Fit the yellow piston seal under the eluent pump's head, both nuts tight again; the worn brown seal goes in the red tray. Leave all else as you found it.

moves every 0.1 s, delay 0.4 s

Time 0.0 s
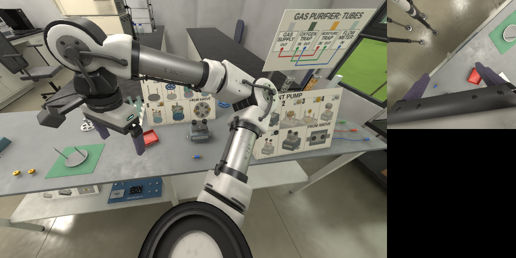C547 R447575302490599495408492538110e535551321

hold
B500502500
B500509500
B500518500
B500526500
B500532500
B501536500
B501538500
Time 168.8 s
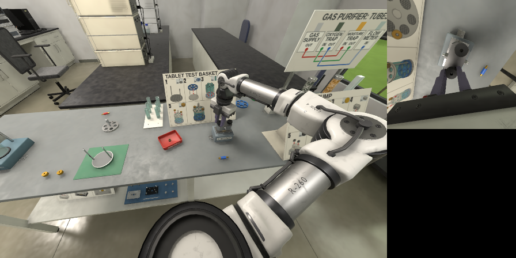C547 R528617368500600500557500418025e571552288

R500499501500537500500
hold
hold
R500499501500500500500
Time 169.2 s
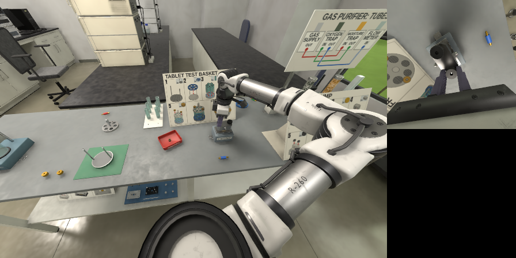C547 R528617368500600500472500404025e570551288

hold
R500499501500500500510
R500499501500499500508
hold
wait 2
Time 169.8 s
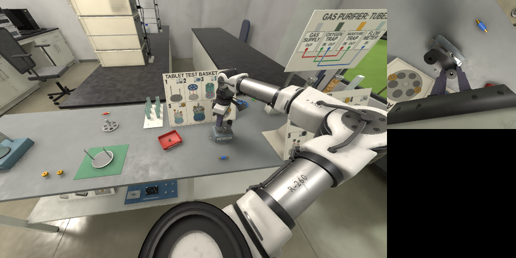C547 R528617368500600500451500413025e569549288

hold
R500500500500496500500
R500500500500476500500
R501500499500453500500
R501501499500441500500
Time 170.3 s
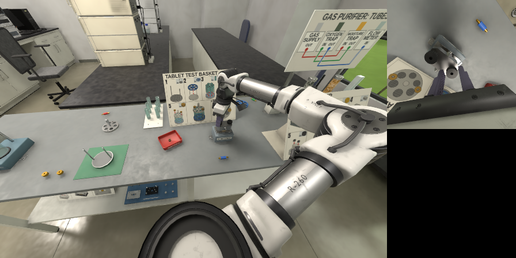C547 R528617368500600500452500412033e569549288

R500501500500439500500
R500500500500439500500
R500500500500438500500
R500500500500438500500e504516501
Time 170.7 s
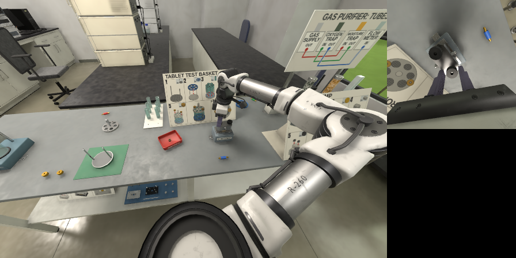C547 R528617368500600500484500401033e570551288

R500500500500439500500
R500500500500439500500
R500500500501439500500
R500501500501439500500
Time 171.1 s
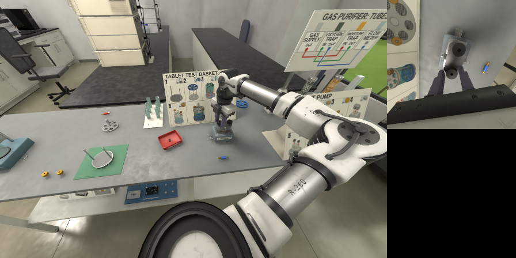C547 R528617368500600500566500425033e572557289

R500501500500439500500
R500500500500438500500
R500500500500438500500
R500500500500439500500
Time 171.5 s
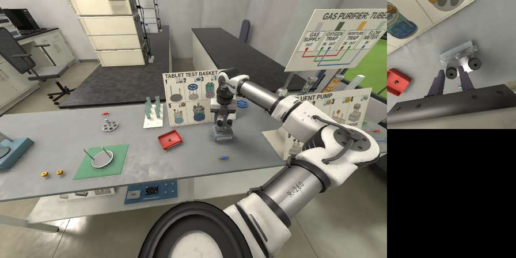C547 R528616368500600500600500504033e573562289

R500500500500439500500
R500500500500439500500
R500500500500439500500
R500500500500439500500
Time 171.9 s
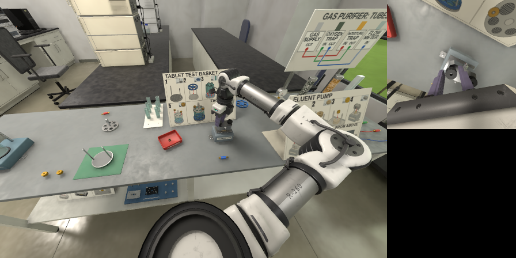C547 R528617368500600500559500581033e574566290

R500500500500438500500
R500500500500438500500
R500500500500439500500e500509502
R500500500500439500500
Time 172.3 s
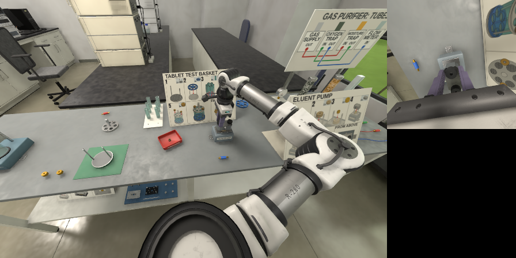C547 R528616368500600500475500597033e574569290

R500500500500443500467
R500500500500463500500
hold
R500501500500498500500
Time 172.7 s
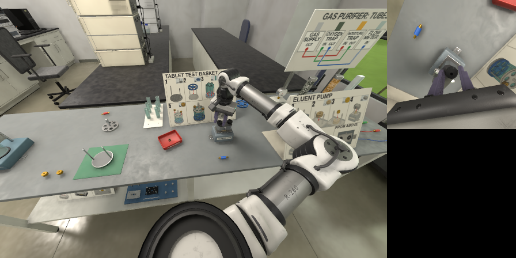C547 R528616368500600500409500542033e574572291

R501501500500504500500
R500501500500525500500
R500501500500547500500
R500501500500559500500
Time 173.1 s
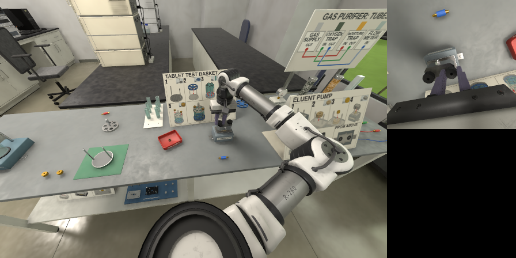C547 R528617368500600500401500488025e574574291

R501500500500561500500
R500500500500562500500
R500500500500562500500e499496501
R500500500499561500500
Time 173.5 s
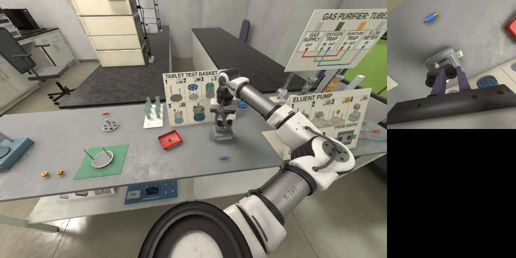C547 R528617368500600500402500522024e574573291

R500500500499561500500
R500500500499561500500
R500500501499562500500
R500500501499562500500
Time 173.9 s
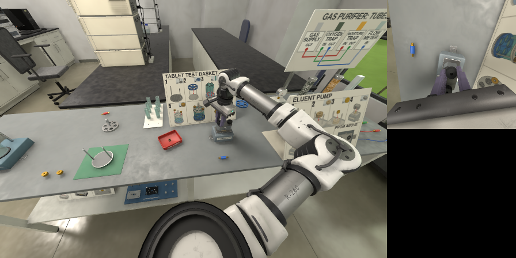C547 R528617368500600500456500590024e574571291

R500500501500561500500
R500500501500561500500
R500500501500562500500
R500500501500562500500
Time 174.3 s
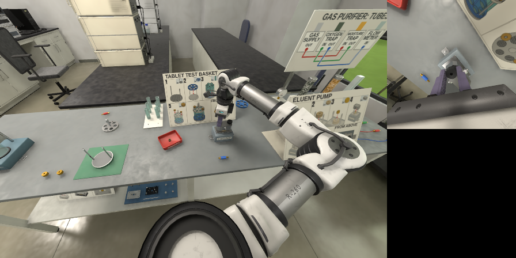C547 R528617368500600500541500591024e574568290

R500500501500561500500
R500500501500561500500
R500500501500562500500
R500500501500562500500e498491499
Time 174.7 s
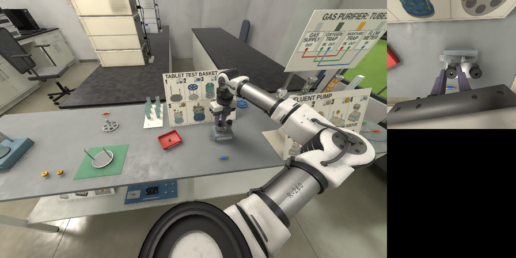C547 R528617368500600500597500525024e573563289

R500500501500561501500
R500500501500554501500
R501500501500547500500
R500500501500543500500
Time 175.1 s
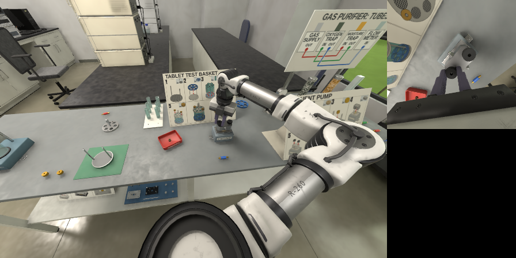C547 R528617368500600500581500441024e572558289

R500500501500542500500
R499500501500542500500
R500500501500540500500
R500500501500526500500
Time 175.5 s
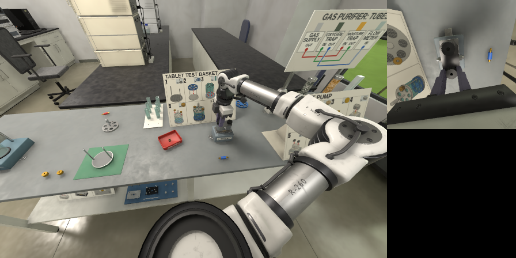C547 R528617368500600500517500401025e571554288

hold
R500500501500503500500
hold
R500500501500502500517
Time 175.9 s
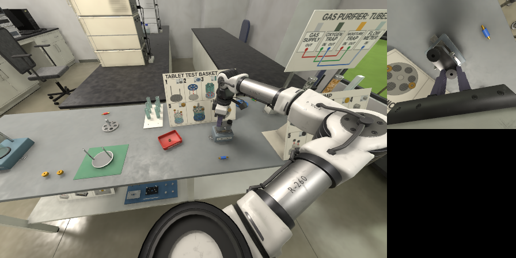C547 R528617368500600500461500408025e570550288

hold
hold
hold
hold
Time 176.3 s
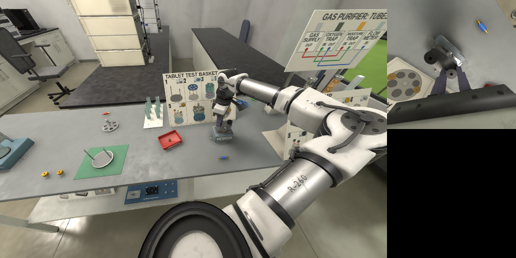C547 R528617368500600500453500412025e569549288

hold
hold
hold
R500491500
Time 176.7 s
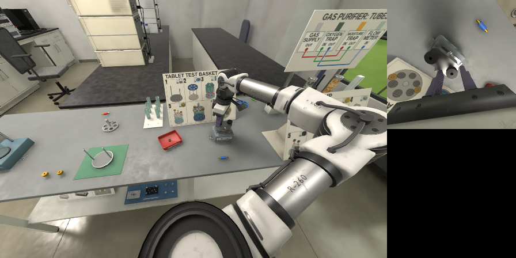C547 R528617368500600500452500413042e569549288

R500481499501497499508e500496496
R499468496504483493500e504504495
R498460491507468487518e507506492
R495459480511460484500e511499478
R492463469514457484507e518504465
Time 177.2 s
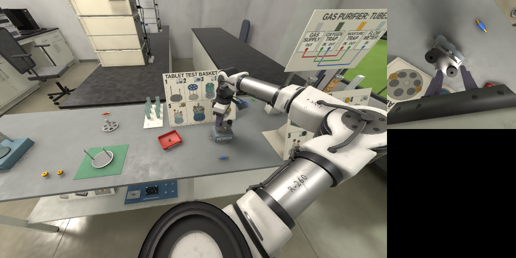C547 R528615368501600500452500412042e569548288

R491470461515459487500e522510455
R491477461515463490503
R492484469512472494500
R494490479508481497500
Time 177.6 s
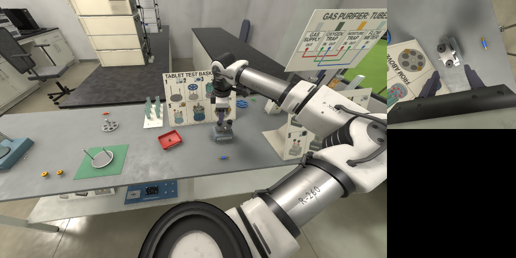C547 R526599362515598516497517401066e572549283

R497496490504491499500
hold
R500500500499500500500
R500500501499500500500
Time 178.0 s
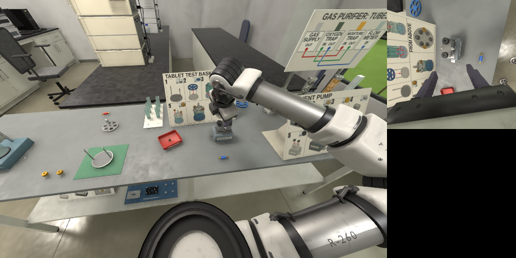C546 R523590348513590542545532417070e580553264

hold
hold
hold
hold
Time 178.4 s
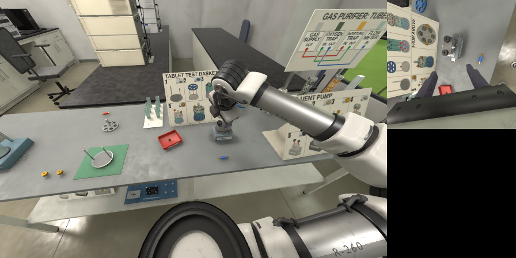C547 R522589346512589544550533420070e581555260

hold
hold
hold
hold
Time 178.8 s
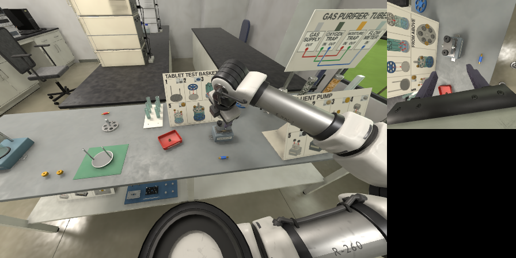C547 R522589346512589544550533420070e581555260

hold
hold
hold
hold
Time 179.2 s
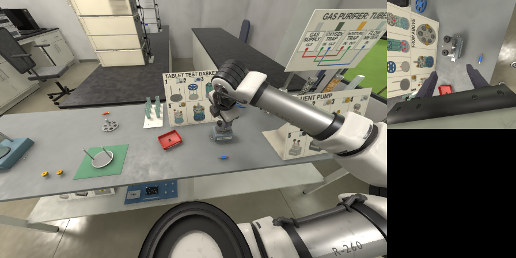C547 R522589346512589544550533420070e581555260

done
